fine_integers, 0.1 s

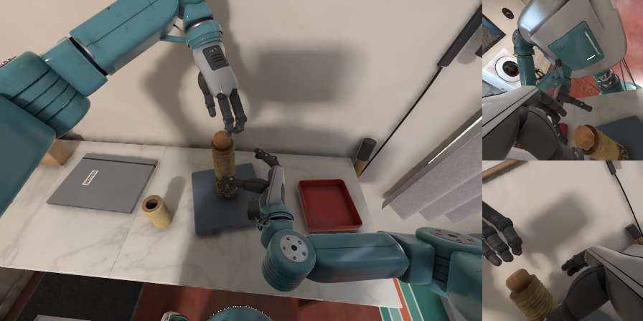R 444 24 217, 62 74 -26, 77 -64 0, 94, tips 15 -8 124, 21 101 126, 4 101 125. L 485 75 313, 0 0 -100, 76 64 0, 58, tips 15 -10 124, 21 -83 126, 4 -84 125. Base. Head 5 50. Camera 155 6 581, 64 5 -77, 8 -100 0
44382,2424,21662,-19513,-9144,-14983,9406,1496,-794,12426,2118,10124,12551,406,10099,12546,48521,7537,31342,13239,28473,-33,5827,1520,-1041,12418,2108,-8349,12563,417,-8388,12531,0,0,0,832,8726

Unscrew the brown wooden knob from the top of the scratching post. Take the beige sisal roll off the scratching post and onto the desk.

44474,2531,21662,-19522,-9138,-14981,9428,1513,-794,12427,2116,10136,12548,405,10089,12546,48521,7537,31242,13226,28478,-33,5531,1520,-1341,12418,2108,-8149,12563,417,-8088,12531,-19,6,0,833,8724
